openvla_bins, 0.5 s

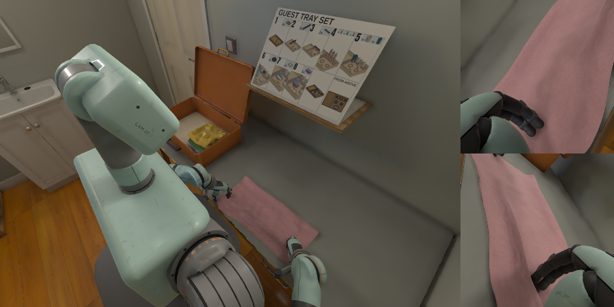R 219 363 773, 7 65 75, 8 -76 65, 46, tips 12 9 104, 17 67 105, 3 68 105. L -38 199 949, -3 75 66, -91 25 -34, 45, tips 13 -11 104, 18 -68 105, 3 -68 105. Base. Camera 836, -7 -69 -72

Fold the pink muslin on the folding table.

127 121 121 128 128 128 149 128 130 128 128 128 128 128 128 128 127 121 121 128 129 129 143 128 128 128 128 128 128 128 128 128 128 128 128
